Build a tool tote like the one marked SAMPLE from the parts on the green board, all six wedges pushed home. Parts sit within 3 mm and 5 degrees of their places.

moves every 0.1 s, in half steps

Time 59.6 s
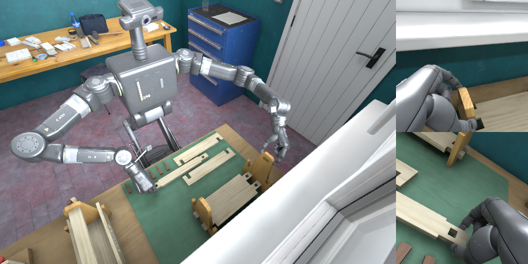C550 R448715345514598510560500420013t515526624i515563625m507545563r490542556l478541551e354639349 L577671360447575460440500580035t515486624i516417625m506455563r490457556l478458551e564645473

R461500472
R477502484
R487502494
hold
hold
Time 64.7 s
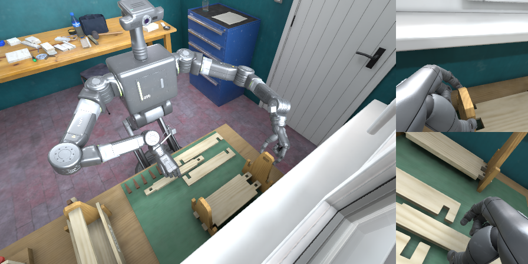C550 R474709364514599510558500419032t515515625i515579625m506544574r490540566l479540559e387643340 L577671361447575460440501580034t515486624i516417625m506455563r490457556l478458551e564645474

R496510502
R496514502500498500500
R496522502
R497524500
R499520502
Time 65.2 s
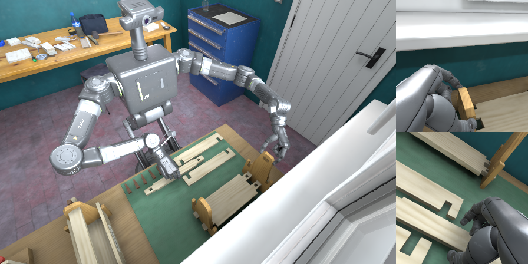C550 R474714364514599510559500419032t515515625i515579625m506544574r490540566l479540559e386646341 L577671361447575460440501580034t515486624i516417625m506455563r490457556l478458551e564645474

R499512502
hold
hold
hold
Rt500505500i500495500
Rt500511500i500489500
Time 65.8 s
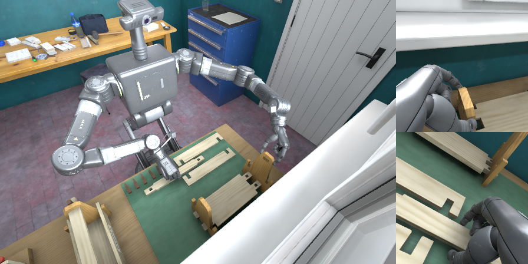C550 R474715364514599510559500419028t515517625i515576625m506544574r490540566l479540559e386647341 L577671361447575460440501580034t515486624i516417625m506455563r490457556l478458551e564645474

Rt500512500i500488500
Rt500501499i500498500
Rt500504499i501496499m500500499r500500499
Rt501512497i502488497m500500497r500500497l500500498
Rt501519495i502482495
Rm500500497r500500497l501500497
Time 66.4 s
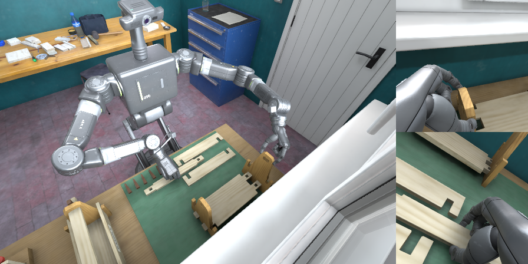C550 R474715364514599510559500419019t515523624i515570625m506544571r490540563l478540557e386647341 L577671361447575460440500580034t515486624i516417625m506455563r490457556l478458551e564645474

Rt501520495i502481495m500500497r500500497
Rt501519496m500500497l501501498
Rm500500497r500500497l500500498
Rm500500497l500500498
R500494500t502519495m500500497r500500497l500500498
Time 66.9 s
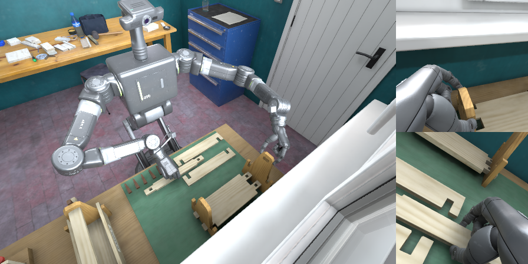C550 R474715364514599510559500419019t515523624i515570625m506544567r491540560l479540554e386647341 L577671361447575460440501580034t515486624i516417625m506455563r490457556l478458551e564645474

R500488500
R499476502m500500497r499501498l500501498
R499462502e501474496
R504442505501500498500e505462493
R510424510m500501499r500501499l500501499
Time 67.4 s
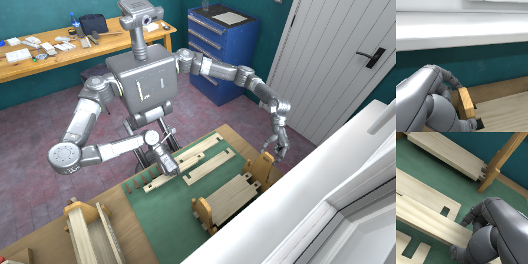C550 R475706365514598511559500419019t515523624i515570625m506544563r490541557l478541552e387642340 L577671360447575460440501580034t515486624i516417625m506455563r490457556l478458551e564645474

R520410514502500497500
R532402517503500495500
R547402513505500493500r500502499e535452495
R562408502505500493500e546450498
R576418490506500492500e550456501
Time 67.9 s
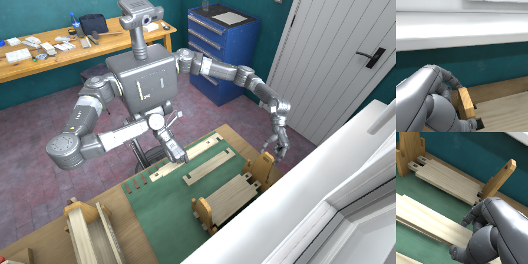C550 R487682367519597514559500419019t515523624i515570625m506545563r490543556l478542551e394631339 L577671361447575460440501580034t515486624i516417625m506455563r490457556l478458551e564645474

R585424479506500492500
R590428476507500490500
R592428474507500490500
R591436471504500491500
R592444467504500491500e557482513
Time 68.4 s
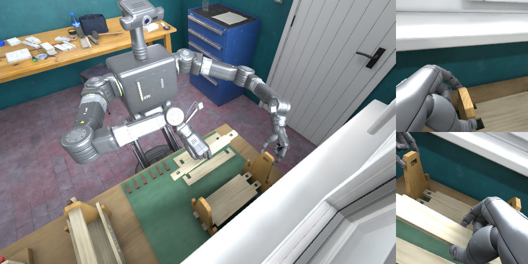C550 R512664360526595519559500419019t515523624i515570625m506545563r490543556l478542551e409624341 L577671361447575460440500580034t515486624i516417625m506455563r490457556l478458551e564645474

R593460458506500492500e562490516
R593478448504500491500e559502517
R586492443503502492500e558510519
R575502442502502494500e557512520
R558504445
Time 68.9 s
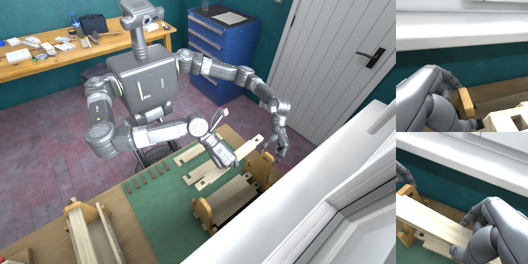C550 R535661347531592523559500419019t515523624i515570625m506545563r490543556l478542551e425623345 L577671361447575460440500580034t515486624i516417625m506455563r490457556l478458551e564645474

R543508449
R532506454
R526504460
R520502468
R511502478
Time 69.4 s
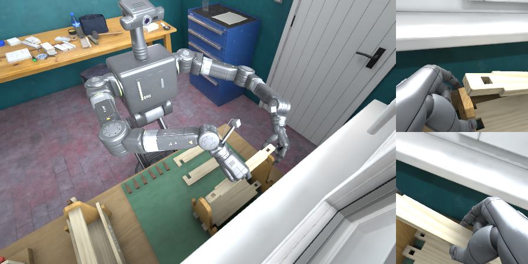C550 R543662337531592523559500419019t515523624i515570625m506545563r490543556l478542551e433626349 L577671361447575460440500580034t515486624i516417625m506455563r490457556l478458551e564645474

R505500489
hold
hold
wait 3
R494496501
hold
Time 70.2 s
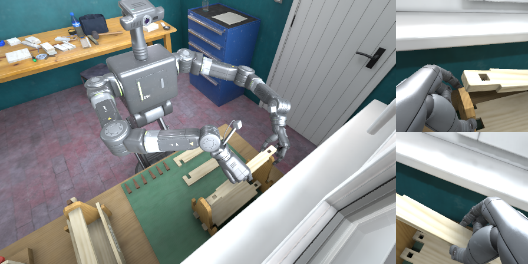C550 R543663336532592522558500419019t515523624i515570625m506545563r490543556l478542551e434626350 L577671361447575460440500580034t515486624i516417625m506455563r490457556l478458551e564645474

hold
hold
R495498497501498498500
R492500494502498497500
R487500494
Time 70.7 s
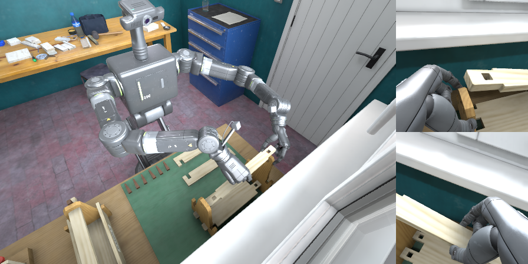C550 R543663335533592524559500419019t515523624i515570625m506545563r490543556l478542551e433627349 L577671361447575460440500580034t515486624i516417625m506455563r490457556l478458551e564645474

R487498494
R487496494
R489496495
R491494496
R494490498
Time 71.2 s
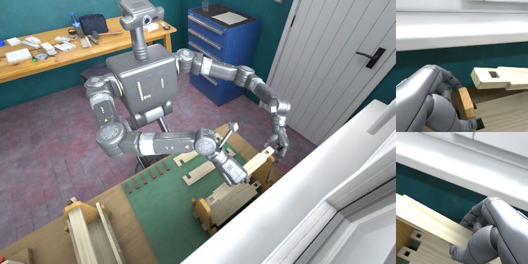C550 R541662333533592524559500419019t515523624i515570625m506545563r490543556l478542551e431627348 L577671361447575460440500580034t515486624i516417625m506455563r490457556l478458551e564645474

R496490499499500502500
R497492500498500503500
R497498500495500507500
R497504500494500508500
R496510499493500510500
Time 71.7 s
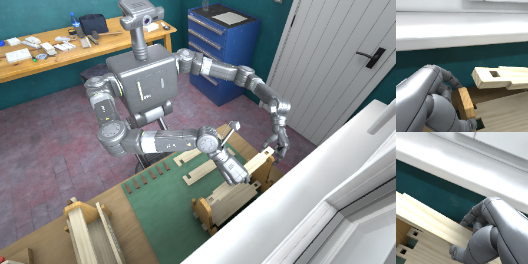C550 R540662333529593521559500419019t515523624i515570625m506545563r490543556l478542551e432626349 L577671361447575460440500580034t515486624i516417625m506455563r490457556l478458551e564645474

R496512499493500510500
Re508492506
Lt500478496
hold
hold
R493502500499500502500
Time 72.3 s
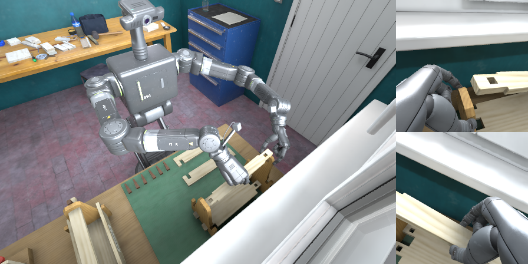C550 R540664333524595518559500419019t515523624i515570625m506545563r490543556l478542551e434624350 L577671361447575460440500580034t515486624i516417625m506455563r490457556l478458551e564645474

R490508498495500504500
R488510496494500505500
R489508495495500507500
R489506495495500507500
R492508497495500507500
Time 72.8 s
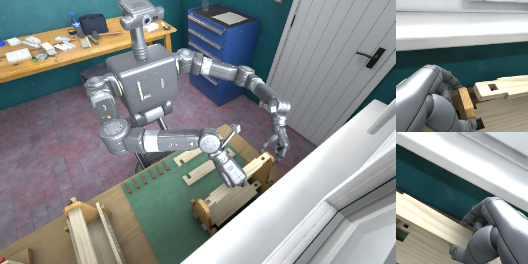C550 R538667332520597514559500419019t515523624i515570625m506545563r490543556l478542551e434625350 L577671361447575460440500580034t515486624i516417625m506455563r490457556l478458551e564645474

R496508499495500507500
R497510500494500508500
R499512502494500508500
R499512502495500507500
R499506502497500505500
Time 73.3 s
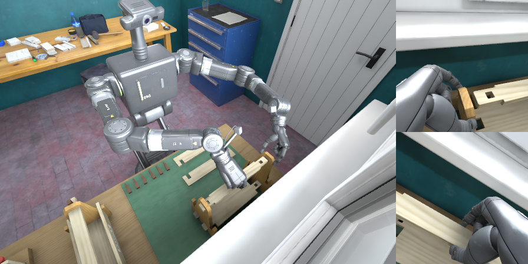C550 R538670331513599510559500419019t515523624i515570625m506545563r490543556l478542551e436625351 L577671361447575460440500580034t515486624i516417625m506455563r490457556l478458551e564645474

hold
L497500500
hold
R497498500
R500498503500500497500
R502498504
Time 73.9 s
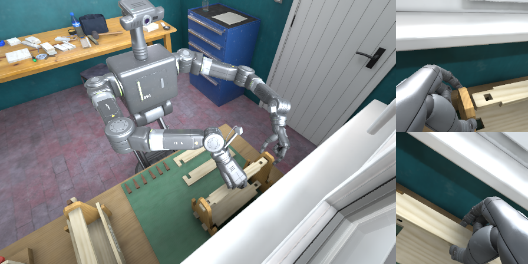C550 R538671332513599509559500419019t515523624i515570625m506545563r490543556l478542551e437625352 L577671361447575460440500580034t515486624i516417625m506455563r490457556l478458551e564645474

R504498505
R504498505
R504498505
R502498504
R500498503499500502500
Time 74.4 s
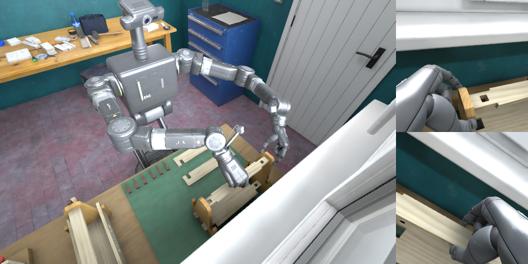C550 R540671333513599509559500419019t515523624i515570625m506545563r490543556l478542551e438625353 L577671361447575460440500580034t515486624i516417625m506455563r490457556l478458551e564645474

R499500502
R497500500499500502500
R497502500499500502500
L496500499501500498500
R496500502499500502500 L492500497502500497500
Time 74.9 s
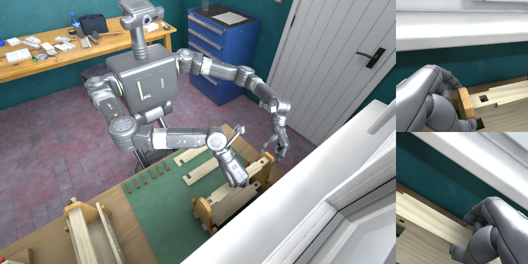C550 R540671333511599508559500419019t515523624i515570625m506545563r490543556l478542551e439625353 L577671361448576461440500580034t515486624i516417625m506455563r490457556l478458551e564645474

L491500496502500497500
R499500502 L491500496502500497500
L492500497
hold
hold
R496500499 L491500496502500497500
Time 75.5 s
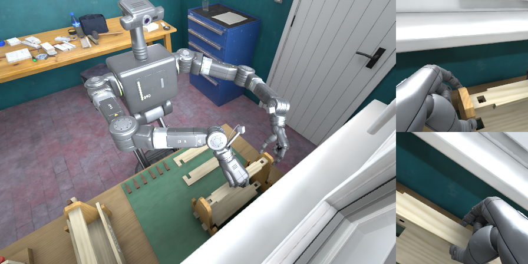C550 R540671333511599508559500420019t515523624i515570625m506545563r490543556l478542551e440625353 L576671360449577462440500580034t515486624i516417625m506455563r490457556l478458551e564645473

L487498494503500495500
R494502498498500499500 L484498491505500493500
R494502498 L484498491505500493500
R494502498 L484500491505502493500
R494502498 L482500490505502493500
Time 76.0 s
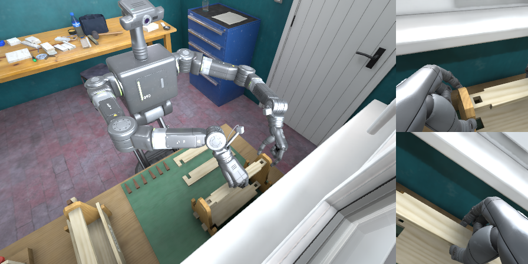C550 R539671333511599507559499420019t515523624i515570625m506545563r490543556l478542551e439625353 L573670358453581464440500580034t515486624i516417625m506455563r490457556l478458551e564643471

R494502498t503518496 L484500491506500492500
R494502498501500498500 L484500491506500492500
L489500495
R496502499
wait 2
Rt501509498i501490498 Lt500489499i500511500
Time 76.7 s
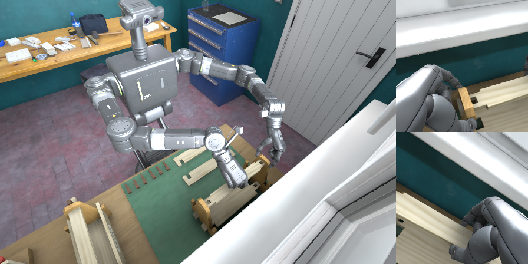C550 R539671332512599508560499420020t516523624i515571625m506545563r490543556l478542551e438625352 L571670357457584467440501580035t515486624i515417625m506455563r490457556l478458551e564642469

Rt499500500i500499500 Lt499500500i500501500
Rt500499500i500501500 Lt500501500i500499500
Rt500499500i500501500 Lt500502500i500499500
Rt500498500i500502500 Lt500502500i500498500
Rt500497500i500502500 Lt500502500i500498500
Rt500491500i500509500m500499504r500498504l501498502 Lt500509500i500493500m500501504r500502503l500501503
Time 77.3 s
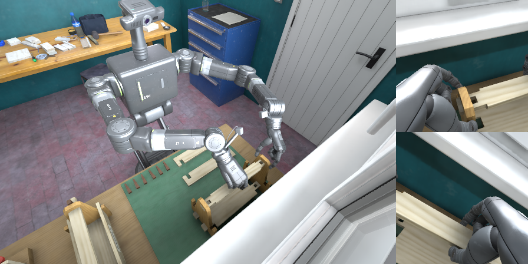C550 R539672332512599508559499420024t516520624i515574625m506545563r490543556l478542551e438625352 L571671357457584467441500580040t515489624i515414625m506455563r490457556l478458551e564642469

Rm500499506r500499504l501497503 Lt500508500i500495500m500501507r500503504
Rm500500507r500498507l500498505 Lt500506500i500498500m500502507r500502507l501502506
Rt499497500m500500506l500499504 Lm500500506l501501503
Rm500500505r500500503 Lm500500505r500500504
Rr500500502l501500502 Lr500500502l500500502
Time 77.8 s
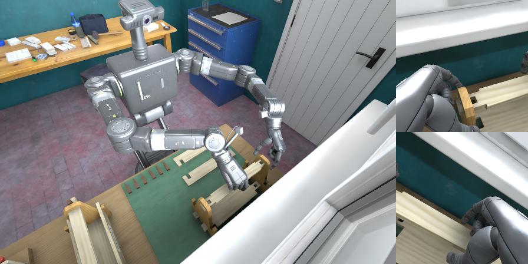C550 R539672332512599508559499420036t515511624i515582625m506544572r490541563l478539557e438625352 L571671357457584467441500580049t515497625i515410625m506457572r490460563l479460556e564642469

Rm500500502r500500502 Lt500499500r500500502l500500503
Rl500500502 Lr500500502l500500502
Rm500500501r500500502 Ll500500502
R497496500
R497490500l500500501
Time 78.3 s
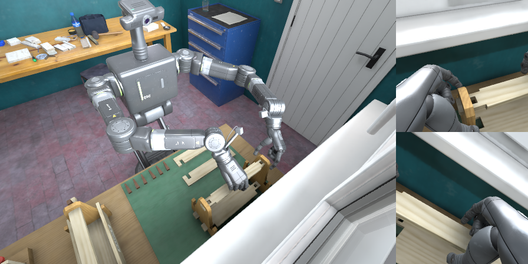C550 R539672332512599508559499420037t515511624i515582625m506544574r490541566l478539559e438625352 L571671357457584467441500580048t515496625i515410625m506457574r490460566l478461559e564642469

R496480502
R488470496 L497494500
R474462484e482478490 L500490503
R454460468e461478480 L505484506
R433460453e440484470 L509478511
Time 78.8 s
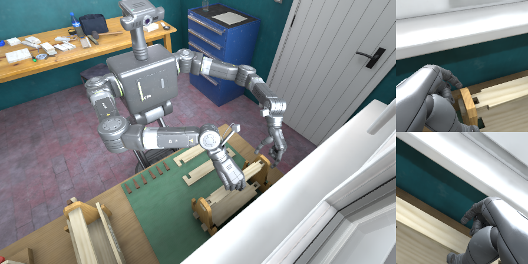C550 R532664328512599507559499419037t515511624i515582625m506544574r490541566l478539560e433621350 L572669357456584467441500580048t515496625i515410625m506457574r490460566l478461559e564641469

R418460443503500495500e425488464 L517490514498500503500
R410460440510500490500 L523522519493500510500
R412466438517500480500 L528558520490500515500
R415486440523500470500 L526584518487502518500
R415514440528500464500 L518590510489502516500
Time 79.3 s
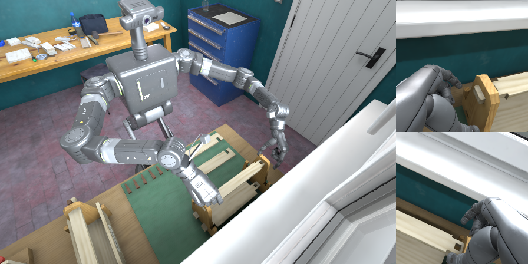C550 R513657314525595518559499419037t515511624i515582625m506544574r490541566l478539560e409623341 L578678361449577462441500581048t515496625i515410625m506457574r490460566l478461559e563648473

R415542440530500460500e390568486 L503580502493500510500e490542498
R420566444529500462500 L492564494
R435578454526502467500 L487550494497500500500
R455586471520502475500 L487540494
R478586487511500484500 L491526496500500500500
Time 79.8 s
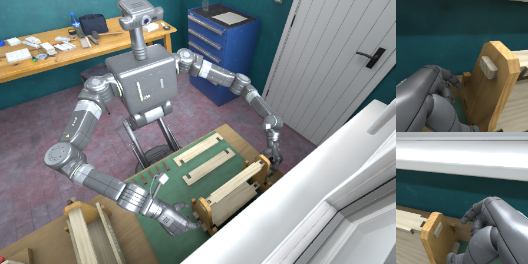C550 R496675301553575538558500419037t515511624i515582625m506544574r490541566l478539560e387642340 L577695360445573460441500581048t515496625i515410625m506457574r490460566l478461559e560657472

R496582499506500492500 L496512499
R509574509502500497500
R517564514e515526506
R517558514
R512546511
